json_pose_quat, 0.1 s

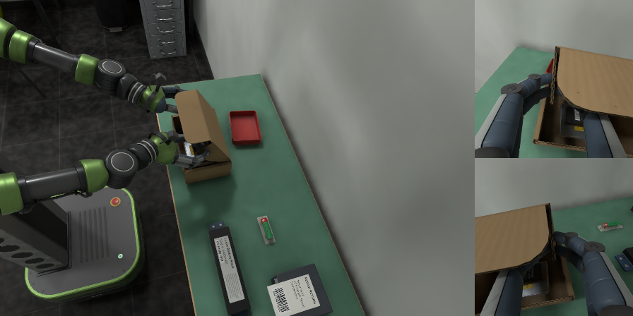R 530 -100 146, 92 -6 -39, -9 -99 -5, 0, tips 0 -9 144, 12 6 145, -12 6 145. L 530 84 147, 92 6 -39, 9 -100 5, 0, tips 0 6 143, 12 -9 146, -12 -10 145. Base. Camera 427 -537 876, 22 47 -86, 96 -27 10
{"right": {"position": [0.530, -0.100, 0.146], "rotation": [0.003, 0.833, -0.050, 0.551], "gripper": 0.000, "thumb": [0.000, -0.009, 0.144], "index": [0.012, 0.006, 0.145], "middle": [-0.012, 0.006, 0.145]}, "left": {"position": [0.530, 0.084, 0.147], "rotation": [0.004, -0.833, -0.049, -0.551], "gripper": 0.000, "thumb": [0.000, 0.006, 0.143], "index": [0.012, -0.009, 0.146], "middle": [-0.012, -0.010, 0.145]}, "base": [0.000, 0.000, 0.000]}

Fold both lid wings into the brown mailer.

{"right": {"position": [0.519, -0.102, 0.126], "rotation": [-0.002, 0.799, -0.033, 0.600], "thumb": [0.000, 0.003, 0.139], "index": [0.012, -0.008, 0.139], "middle": [-0.012, -0.004, 0.141]}, "left": {"position": [0.518, 0.085, 0.125], "rotation": [-0.004, -0.800, -0.031, -0.599], "thumb": [0.000, -0.005, 0.138], "index": [0.012, 0.009, 0.138], "middle": [-0.012, -0.002, 0.142]}}
